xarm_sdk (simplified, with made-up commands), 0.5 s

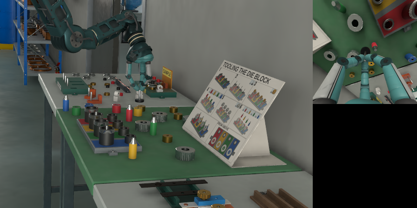R 509 153 934, 5 -2 -100, -49 87 -4, 2, tips 0 -9 152, 8 5 152, -8 5 152. Base. Camera -3 -1562 1296, 31 92 -23, 95 -31 6
arm.set_servo_cartesian([509.2, 153.0, 933.8, -177.5, 2.1, -150.8])
arm.set_gripper_position(10)
arm.move_thumb(0.0, -8.6, 151.7)
arm.move_index(7.9, 4.6, 151.8)
arm.move_middle(-8.5, 4.9, 152.0)
base.move(0.0, 0.0, 0.0)

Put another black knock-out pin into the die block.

arm.set_servo_cartesian([460.3, 89.7, 949.3, -177.4, 2.4, -153.4])
arm.set_gripper_position(9)
arm.move_thumb(0.0, 5.2, 143.4)
arm.move_index(-10.1, -5.9, 139.4)
arm.move_middle(9.8, -5.7, 139.8)
base.move(0.2, 0.0, 0.0)
